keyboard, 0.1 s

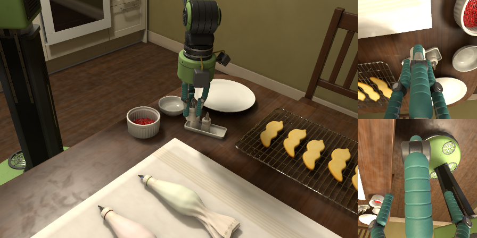R -492 256 463, 0 100 0, -100 0 -8, 102. L 59 441 646, 0 100 0, -93 0 36, 22. Camera 551, 4 59 81, 100 -6 0

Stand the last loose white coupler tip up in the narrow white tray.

L> d17 f3 w10 x3
